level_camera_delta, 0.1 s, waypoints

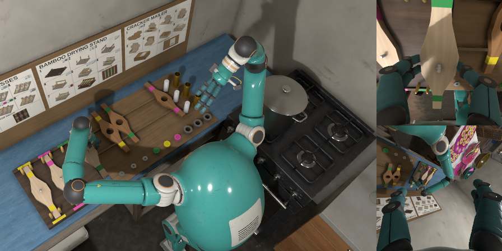R 171 964 743, -53 75 -41, -6 -51 -86, 126, tips 0 -75 146, 12 74 147, -12 74 147. L -267 1492 789, 1 100 0, 77 -1 63, 64, tips 0 41 145, 12 -41 147, -12 -41 147. Base. Camera 1600, 11 83 54, 99 -13 0

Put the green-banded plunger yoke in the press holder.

R500500501i500500500m500500500 L474498468500504501486t500481496i500516498m500515498 B499500500
